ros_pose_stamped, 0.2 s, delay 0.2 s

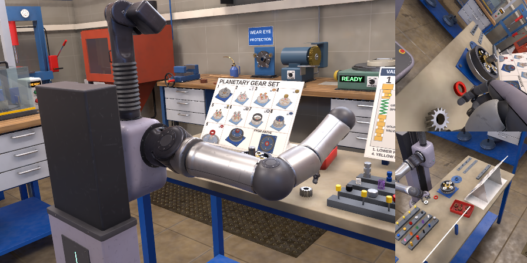R 362 -369 853, 0 0 -100, 19 98 0, 29, tips 13 11 104, 13 68 106, 5 36 62, -8 34 56. Base. Camera -599 -863 1268, 71 66 -24, 67 -74 -6
pose: {position: {x: 0.3620, y: -0.3692, z: 0.8529}, orientation: {x: 0.094, y: 0.996, z: -0.002, w: 0.001}}
gripper: {position: 0.0288}
thumb: {thumb_x: 0.0126, thumb_y: 0.0106, thumb_z: 0.1045}
index: {index_x: 0.0130, index_y: 0.0677, index_z: 0.1056}
middle: {middle_x: 0.0048, middle_y: 0.0363, middle_z: 0.0620}
ring: {ring_x: -0.0082, ring_y: 0.0340, ring_z: 0.0555}
base: {forward: 0.0000, left: 0.0000, turn_left: 0.000}

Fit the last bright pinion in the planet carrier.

pose: {position: {x: 0.3623, y: -0.3723, z: 0.8442}, orientation: {x: 0.194, y: 0.981, z: -0.001, w: 0.000}}
index: {index_x: 0.0130, index_y: 0.0675, index_z: 0.1056}
middle: {middle_x: 0.0048, middle_y: 0.0363, middle_z: 0.0613}
ring: {ring_x: -0.0082, ring_y: 0.0340, ring_z: 0.0556}
base: {forward: 0.0000, left: 0.0001, turn_left: 0.000}
